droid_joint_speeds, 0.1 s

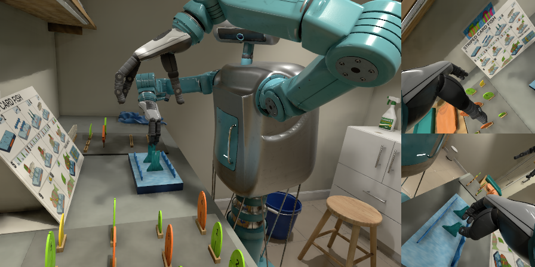R joints 83 42 -72 121 92 -63 -21, 404 -48 113, 4 6 -100, -8 100 6, 19, tips 15 30 125, 24 64 125, 6 64 126. L joints -14 113 58 124 95 -79 54, 450 288 317, 0 0 -100, -100 0 0, 96, tips 15 12 123, 21 -106 124, 4 -106 125. Torso joints 224. Base. Camera 512 809 399, -30 -91 -28, -95 29 9

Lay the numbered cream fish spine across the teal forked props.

[0.15, 0.13, 0.12, -0.05, 0.05, -0.10, 0.31, 0.77, 0.000, 0.000, 0.000, 0.000, 0.000, 0.000, 0.000, 0.000, 0.000, 0.00, 0.00, 0.00, 0.00, 0.00, 0.00, 0.00, 0.00, 0.000, 0.000, 0.000, 0.000, 0.000, 0.000, 0.000, 0.000, 0.000, 0.000, 0.000, 0.000, 0.00]
